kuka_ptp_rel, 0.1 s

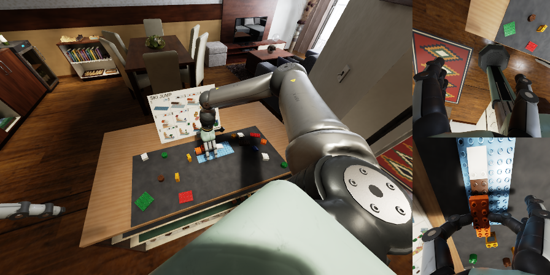R joints 97 47 -121 93 -63 3 -31, 539 -315 62, 1 1 -100, -98 22 -1, 25, tips 0 -23 130, 23 83 142, 0 19 131, -23 86 141. L joints -10 134 41 137 -66 45 -102, 351 250 384, 0 -1 -100, 0 -100 1, 126, tips 0 76 145, 23 -74 147, 0 -74 147, -23 -74 147. Torso joints 787. Base. Head -33 48. Camera 121 -43 692, 56 -36 -74, -54 -84 0

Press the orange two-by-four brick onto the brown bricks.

R: PTP_REL {A1 -0.19, A2 -0.49, A3 0.00, A4 -0.02, A5 -0.10, A6 -0.12, A7 0.18}
R: GRIP(10.1)
R: SET_middle({middle_x 0.0, middle_y -1.1, middle_z -1.0})
R: SET_ring({ring_x 0.0, ring_y -1.2, ring_z 0.7})
